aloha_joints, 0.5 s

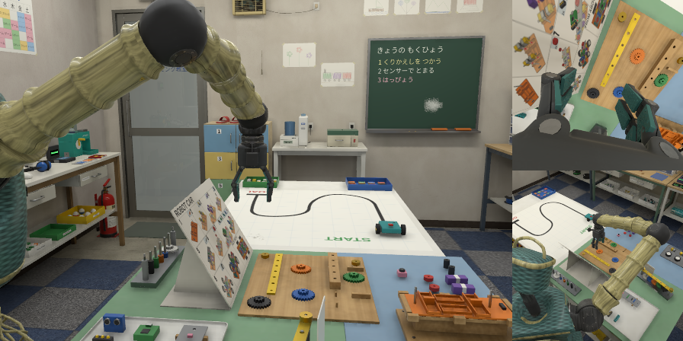R joints 137 49 34 106 -64 -68 -11, 712 -348 1008, 0 0 -100, 75 -66 -1, 78. Torso joints 614. Base. Camera -64 -1298 1309, 63 76 -18, 77 -64 -1
[2.396, 0.847, 0.597, 1.852, -1.121, -1.185, -0.199, 0.70, 0.614, 0.000, 0.000, 0.000]

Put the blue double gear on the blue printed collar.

[2.269, 0.932, 0.527, 1.715, -1.198, -1.102, -0.390, 0.70, 0.613, 0.000, 0.000, 0.000]
